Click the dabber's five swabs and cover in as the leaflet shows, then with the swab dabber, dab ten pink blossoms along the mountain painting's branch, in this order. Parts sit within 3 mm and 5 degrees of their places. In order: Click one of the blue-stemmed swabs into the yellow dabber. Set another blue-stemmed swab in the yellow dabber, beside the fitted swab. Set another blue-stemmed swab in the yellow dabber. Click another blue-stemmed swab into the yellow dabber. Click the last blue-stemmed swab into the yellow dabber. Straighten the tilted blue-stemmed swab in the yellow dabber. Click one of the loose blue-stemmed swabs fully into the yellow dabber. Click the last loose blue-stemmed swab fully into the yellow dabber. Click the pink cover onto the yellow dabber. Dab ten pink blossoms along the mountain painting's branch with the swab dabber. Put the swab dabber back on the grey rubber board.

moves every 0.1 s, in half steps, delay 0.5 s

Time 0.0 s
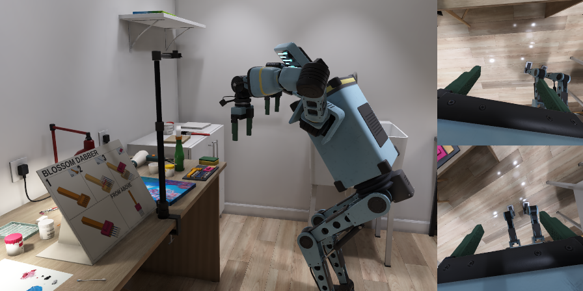C513 R569568713500600499553501585110e601538779 L524580618500600500554501584110e580519566

hold
B500498496
B499492485
B499484471
B498477457
B497472448
B497470443
B497469442
B497470444
B497474450
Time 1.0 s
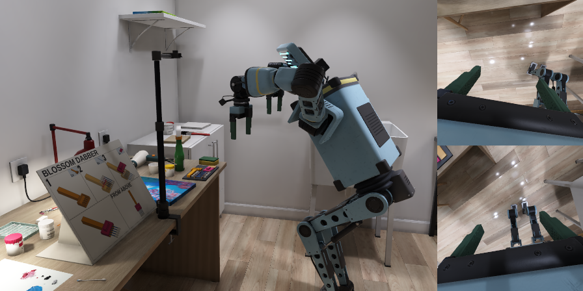C513 R574568721500600500558500581110e608538783 L524580629500600500559500581110e577519572

B498479460
B499486473
B500494488
hold
hold
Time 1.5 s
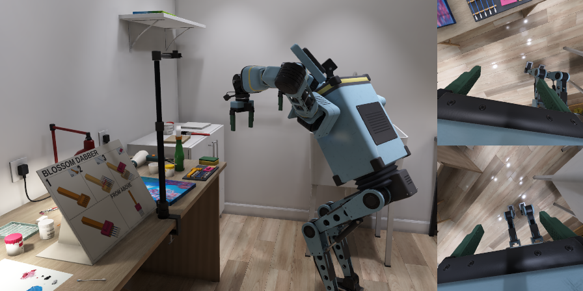C513 R597568750500600499574501567110e643538803 L528580671499600499575501567110e568519602

hold
hold
L473510502498498502460
L439522501497494504460
L413534501495488505460
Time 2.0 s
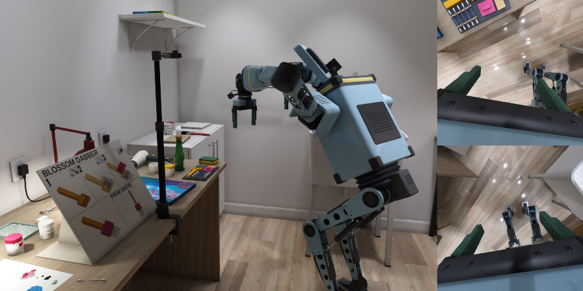C513 R605568757500600500579501562110e658538808 L531580683499600500579501562110e566519615

L399540500491482509460
L394546502488476512460e447502556
L395552500485472516460e447500565
L397558500481468517462e446500577
L401562499479464517500e444508586
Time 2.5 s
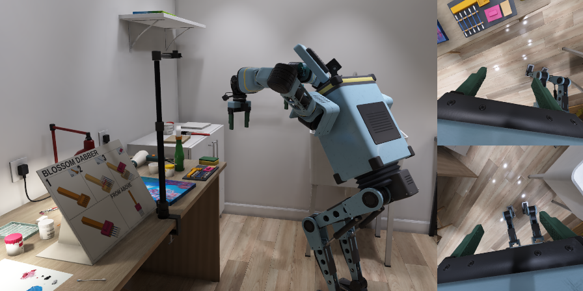C513 R605568757500600500579501562110e658538808 L522583683498600498577503564082e563520617

L411566500477464517500e441528582
L421568500477464515500
L432578497480468513500
L443590499482474509500
L462584500489484506500
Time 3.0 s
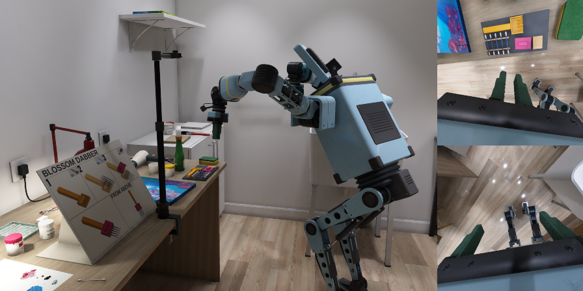C513 R605568757500600500579501562110e658538808 L494597684489598482557521580010e548521633

L482566501495494503500
L494538501
L500514500
hold
hold
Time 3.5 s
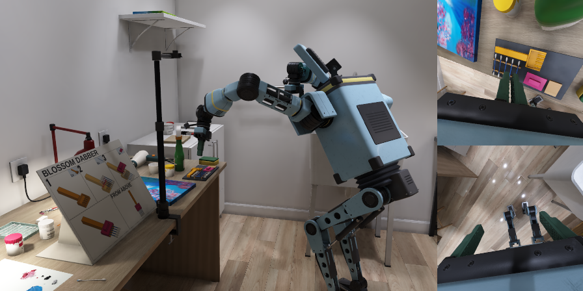C513 R605568757500600500579501562110e658538808 L475620684488591460529542586005e532534660

L513524496500498500500
L525544494
L530540488
L528522488
L518516491
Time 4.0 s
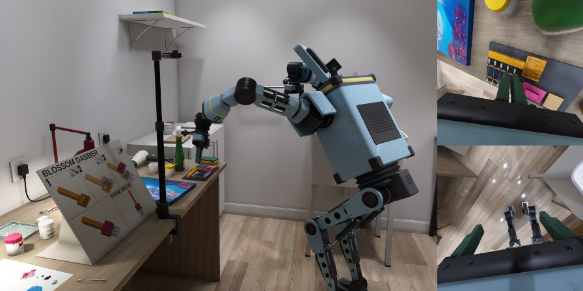C513 R605568757500600500579501562110e658538808 L474625684487591460528542586005e531536662

L505518493
L499514496
L496508497
L498504500
hold
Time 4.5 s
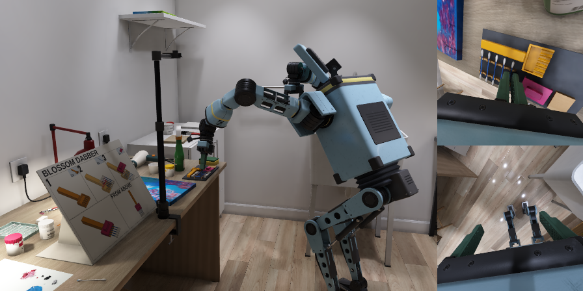C513 R605568757500600500579501562110e658538808 L480633682487591460527542586005e530537659

hold
L498500500
hold
hold
hold
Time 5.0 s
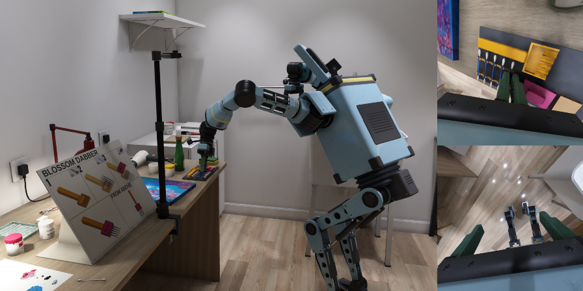C513 R605568757500600500579501562110e658538808 L480636681487591460527542586005e530539659

hold
hold
L500500498
hold
hold
hold
L500500500500500500495
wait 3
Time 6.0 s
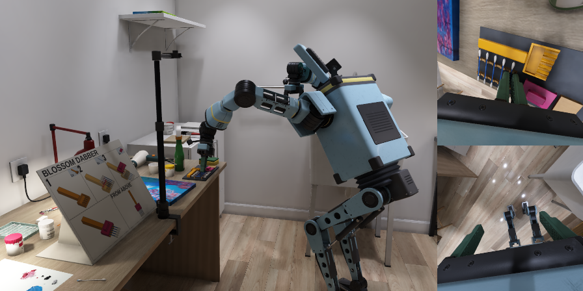C513 R605568757500600500579501562110e658538808 L480636681487591460527542586005e530539659

L500496502
L501488504e503490507
L498478512500508500500
L493470519500522500500
L487472528500544500500
L482482538500566500500
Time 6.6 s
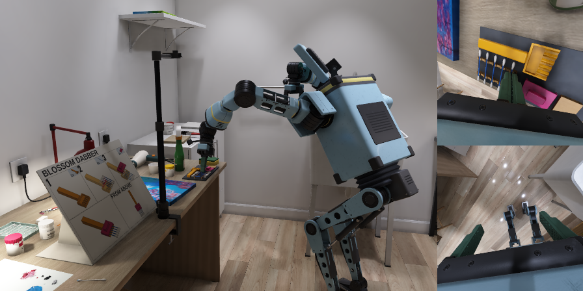C513 R605568757500600500579501562110e658538808 L480636681487591460527542586001e530539659

L481490542500580500500
L481496544500584500500
L481502542500582500500e504500474
L481504542500582500500e502506472
L482508540500584500500e501516466
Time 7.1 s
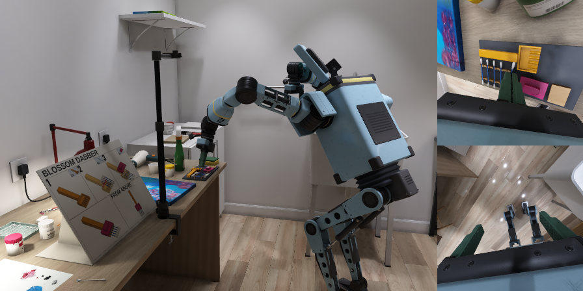C513 R605568757500600500579501562110e658538808 L478630686478591464548542577001e531535659

L482512536502584498500e500524462
L487514528502572500500
L491514519500554500500
L496512510500534500500
hold
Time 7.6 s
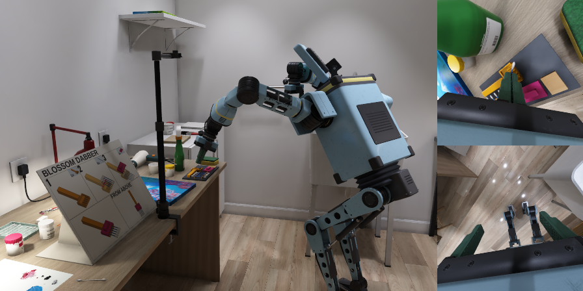C513 R605568757500600500579501562110e658538808 L473629698459591490588542520001e533535653

hold
hold
L499508496500500500500
L497516491500502500500
L495516491
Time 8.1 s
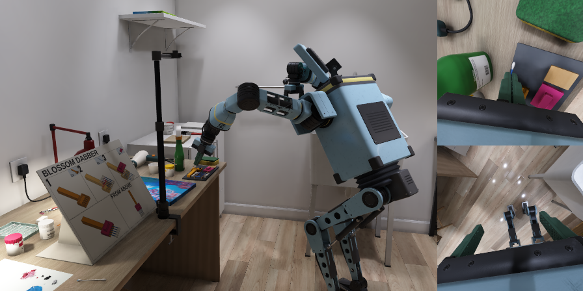C513 R605568757500600500579501562110e658538808 L470632703460591512587542474001e532541645

L497510495
L498506498
hold
L498504500
L498506500
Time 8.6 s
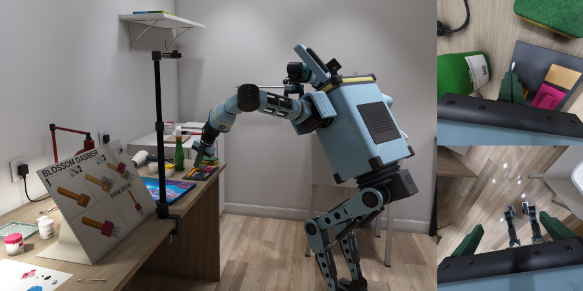C513 R605568757500600500579501562110e658538808 L470635702460591513587542473001e532542644

hold
hold
L500502500
L500500500500500500510
L500500500500500500507
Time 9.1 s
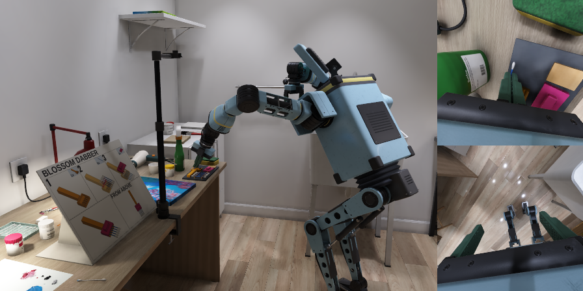C513 R605568757500600500579501562110e658538808 L469636702460591513587542473001e532543645

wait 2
L500500500
L506490501
L510478500500498500500
L509472493500482500500
L505474483500464500500
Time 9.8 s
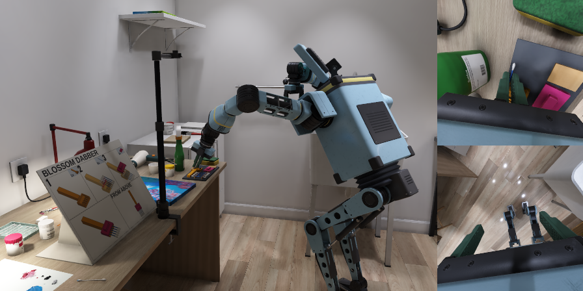C513 R605568757500600500579501562110e658538808 L469636702459591513586543473006e532543645

L500478472500442500500
L500484462498426500500
L500490460498418500500e498478542
L502494460500416500500e495484546
L502496462500418500500e494492542
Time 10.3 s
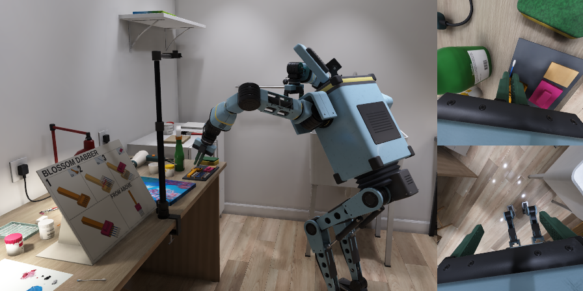C513 R605568757500600500579501562110e658538808 L471631700458591509589542482006e533541643

L502496464500418500500
L502500464500418500500
L501504468500420500500
L501504478498436500500
L502506488498458500500
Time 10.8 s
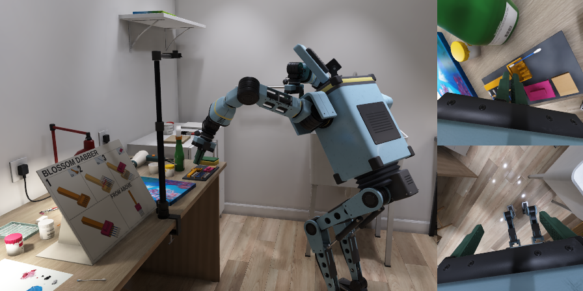C513 R605568757500600500579501562110e658538808 L471628690463591480579542545006e533535651

L501504494500478500500
hold
hold
hold
L516508488
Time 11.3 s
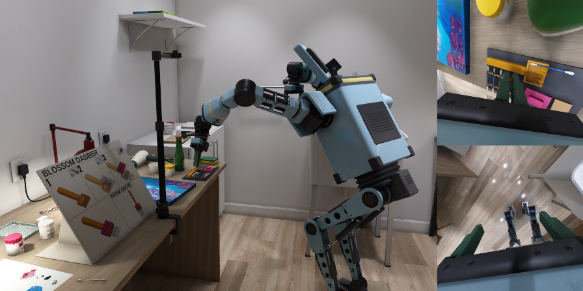C513 R605568757500600500579501562110e658538808 L472629682485591460533542585006e530538661

L532516477
L534518475e508488475
L529518482
L518516491
L505516495
L499514496
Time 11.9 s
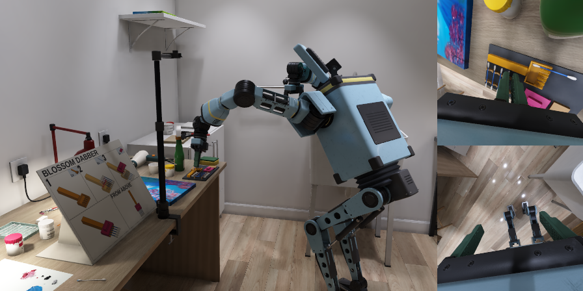C513 R605568757500600500579501562110e658538808 L473630681487591460528542586006e530539661

L499510496
L498504498
L498502500
hold
hold
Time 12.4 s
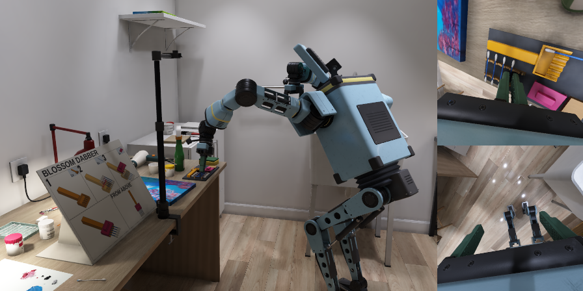C513 R605568757500600500579501562110e658538808 L479635677487591460527542586006e530538657

hold
L500500500500500500494
hold
hold
hold
L500496502
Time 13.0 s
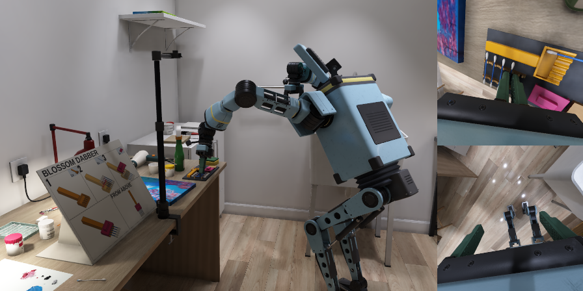C513 R605568757500600500579501562110e658538808 L479636676487591460527542586006e530539657

L501488504
L500478512500510500500
L495470521500524500500
L491472533500544500500
L487480543500566500500
L486488548500580500500
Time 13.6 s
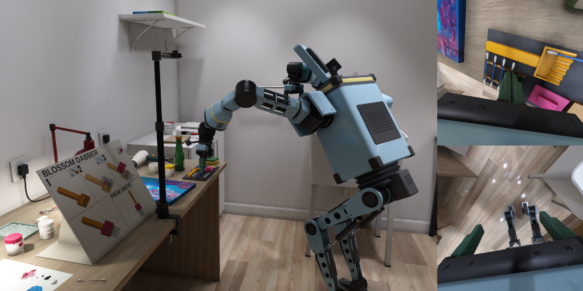C513 R605568757500600500579501562110e658538808 L479635677487591460527542586001e530538657

L486496550500582500500e507494483
L486500550500584500500e505498481
L487504547500584500500e504506472
L489508545502584498500e503514468
L489512543502582498500
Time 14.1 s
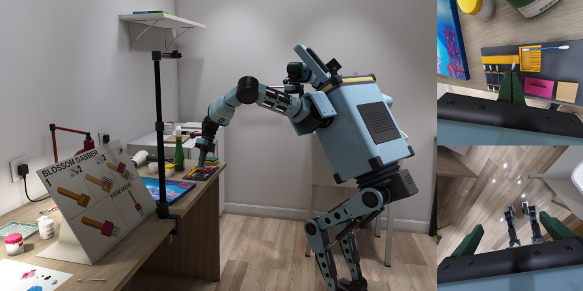C513 R605568757500600500579501562110e658538808 L476629685472591468559542568001e532534655

L491512535500572500500
L493514521500554502500
L496512510502534500500
L499506504502514500500
hold
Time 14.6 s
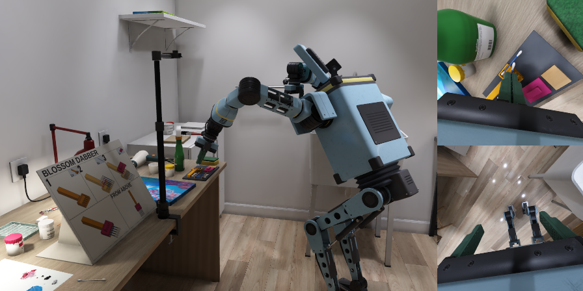C513 R605568757500600500579501562110e658538808 L473630698458591498591542505001e533535649

hold
hold
L501508496
L501516494
L499516494
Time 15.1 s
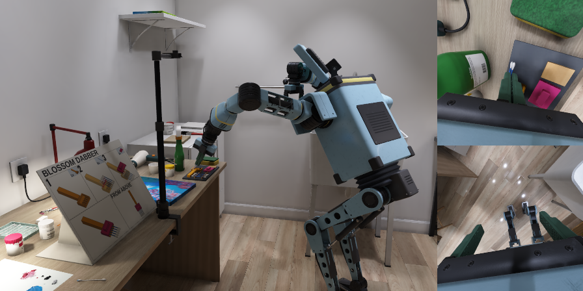C513 R605568757500600500579501562110e658538808 L472632702459591513586543473001e533540643

L496510497
L498506498
L500504498
L498504498
L498506500
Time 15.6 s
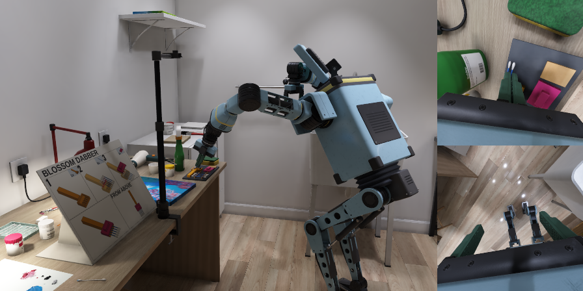C513 R605568757500600500579501562110e658538808 L472635701459591513587542474001e533542643

hold
hold
hold
L500500500500500500510
L500500500500500500507
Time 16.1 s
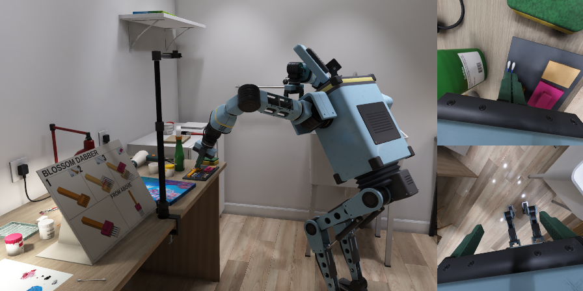C513 R605568757500600500579501562110e658538808 L471636701459590513587543474001e532542643

L502500498
L506492501
L510480502500496500500
L507472491500482500500
L501472478500464500500
L495478465498444500500e503474519
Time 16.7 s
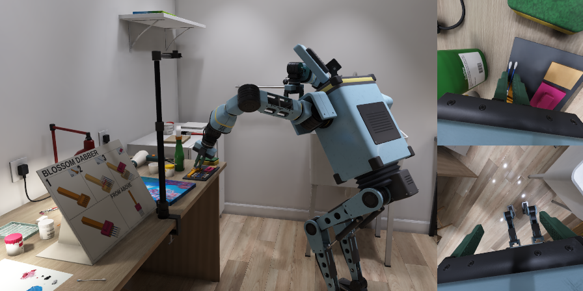C513 R605568757500600500579501562110e658538808 L471636701459590513586543474009e532542643

L493484456498426500500e499474532
L493490452500418500500e497482534
L495494453500416500500e494490536
L495496453500418500500e490498539
L495498455500418500500
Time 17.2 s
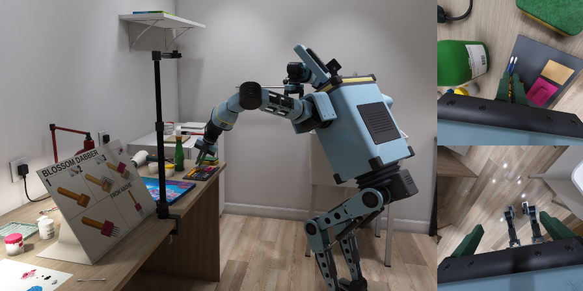C513 R605568757500600500579501562110e658538808 L473630697458590505590543491006e534537644

L497500457500416500500
L496502463498422500500
L498506473498438500500
L499506484500456500500
L499502494500478500500
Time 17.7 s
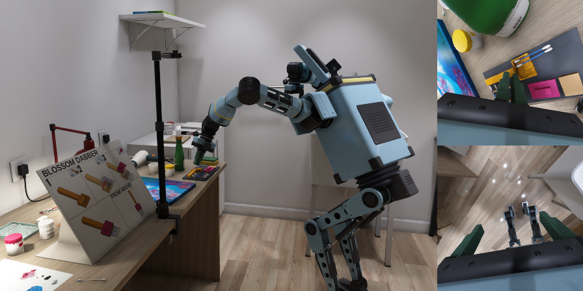C513 R605568757500600500579501562110e658538808 L471628686465591477575542551006e533535651

hold
L500500500
hold
L502502498
L516508488500502500500
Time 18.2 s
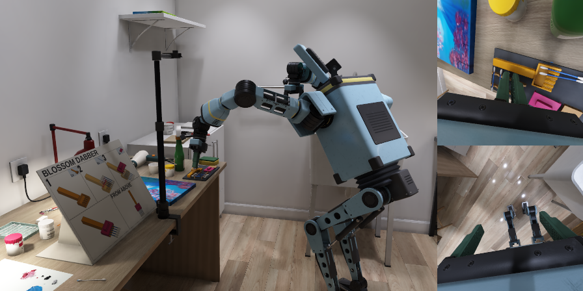C513 R605568757500600500579501562110e658538808 L470629678486591460530542586006e530539658

L532514479500504500500
L536516477e509490471
L529518482e507492483
L516518488
L505516495
L501514496
